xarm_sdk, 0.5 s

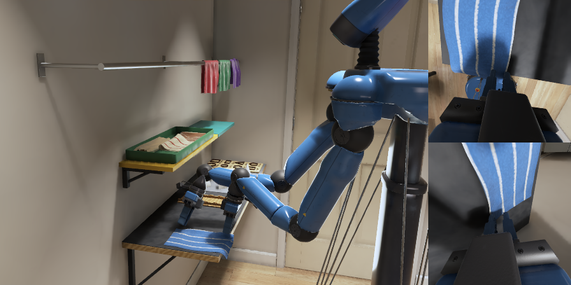R 677 -49 801, 30 46 -84, 3 87 49, 18. L 485 -35 801, 19 3 -98, -2 -100 -3, 18. Base. Camera 204 1343 1468, 23 -95 -22, -97 -24 2
right.set_servo_cartesian([677.4, -48.9, 801.4, 149.7, 14.1, 169.8])
right.set_gripper_position(160)
left.set_servo_cartesian([484.7, -35.0, 800.7, -178.0, -11.2, -1.8])
left.set_gripper_position(160)
base.move(0.0, 0.0, 0.0)

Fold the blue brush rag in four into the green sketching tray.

right.set_servo_cartesian([662.9, -61.6, 823.1, 142.3, 16.7, 161.9])
right.set_gripper_position(229)
left.set_servo_cartesian([479.6, -40.4, 819.5, -178.0, -11.1, -2.3])
left.set_gripper_position(196)
base.move(0.0, -0.1, 0.0)
